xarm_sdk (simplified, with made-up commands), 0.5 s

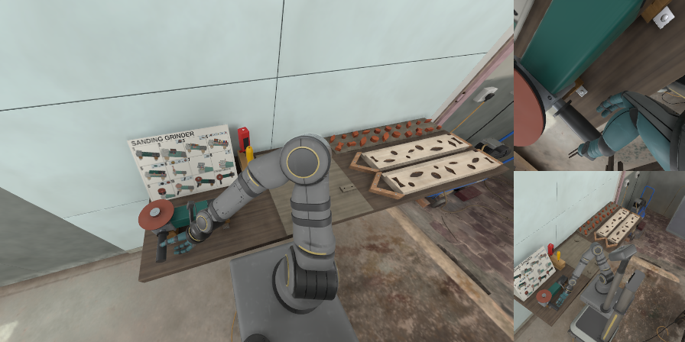R 262 366 78, -1 98 -22, 0 -22 -98, 59, tips 12 3 104, 18 75 105, 3 75 105. Base. Camera 14 139 675, 63 -17 -76, -27 -96 0
arm.set_servo_cartesian([261.9, 366.0, 78.4, -102.6, 0.1, 0.7])
arm.set_gripper_position(626)
arm.move_thumb(12.5, 3.2, 104.3)
arm.move_index(18.0, 75.2, 105.4)
arm.move_middle(3.3, 75.2, 104.9)
base.move(0.0, 0.0, 0.0)

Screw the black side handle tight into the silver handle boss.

arm.set_servo_cartesian([262.8, 321.6, 126.0, -102.6, 0.1, 0.7])
arm.set_gripper_position(633)
arm.move_thumb(12.6, 2.7, 104.2)
arm.move_index(18.0, 75.5, 105.3)
arm.move_middle(3.3, 75.5, 104.9)
